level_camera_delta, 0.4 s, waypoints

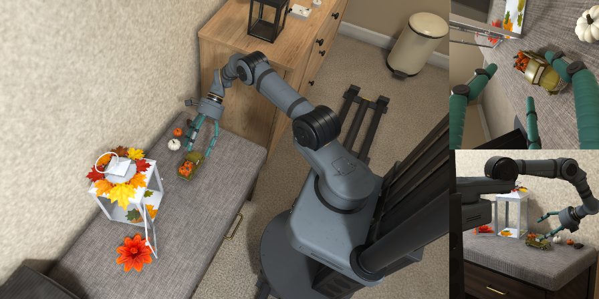R -86 1056 697, -36 56 -74, -66 40 63, 98. Base. Camera 1152, 3 83 55, 100 -3 0

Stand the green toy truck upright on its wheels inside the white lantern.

R487534472500500500500
